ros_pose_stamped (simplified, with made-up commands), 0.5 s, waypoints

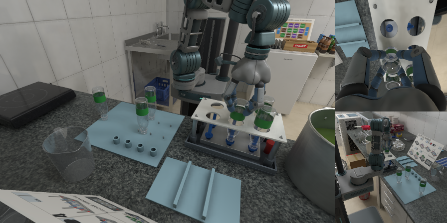R 453 263 203, 0 0 -100, -62 79 0, 43, tips 0 -31 157, 32 0 157, 0 31 157, -31 0 157. Base. Camera 978 218 484, -78 -32 -55, -38 92 1
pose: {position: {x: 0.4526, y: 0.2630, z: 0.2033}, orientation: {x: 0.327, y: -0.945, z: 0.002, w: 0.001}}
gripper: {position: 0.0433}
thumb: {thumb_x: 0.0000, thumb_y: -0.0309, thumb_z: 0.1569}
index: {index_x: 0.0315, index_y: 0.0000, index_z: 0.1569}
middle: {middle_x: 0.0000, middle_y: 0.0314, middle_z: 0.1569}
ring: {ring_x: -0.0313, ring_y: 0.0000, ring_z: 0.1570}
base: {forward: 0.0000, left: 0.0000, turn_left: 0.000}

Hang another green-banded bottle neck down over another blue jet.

pose: {position: {x: 0.4532, y: 0.2635, z: 0.1983}, orientation: {x: 0.327, y: -0.945, z: 0.001, w: -0.001}}
gripper: {position: 0.0557}
thumb: {thumb_x: 0.0000, thumb_y: -0.0386, thumb_z: 0.1568}
index: {index_x: 0.0386, index_y: 0.0000, index_z: 0.1570}
middle: {middle_x: 0.0000, middle_y: 0.0388, middle_z: 0.1570}
ring: {ring_x: -0.0386, ring_y: 0.0000, ring_z: 0.1572}
